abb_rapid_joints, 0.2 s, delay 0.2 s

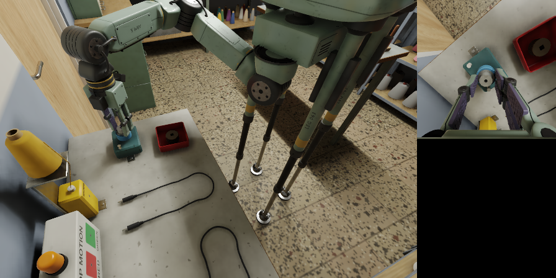R joints 79 115 -84 100 -64 90 166, 668 -199 92, 0 0 -100, -60 80 0, 36. Torso joints 603. Base. Camera 751 318 530, -43 -51 -74, -77 64 1
MoveAbsJ [78.6,115.4,-84.5,100.3,-64.1,90.4,166.4], vmax, fine, tool0;
g_MoveTo 35.6;
Set_torso [602.9];
Set_base [0.0,0.0,0.0];

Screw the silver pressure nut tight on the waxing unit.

MoveAbsJ [78.0,115.3,-80.1,97.3,-63.6,95.7,166.2], vmax, fine, tool0;
g_MoveTo 80.7;
Set_base [0.1,0.0,0.0];
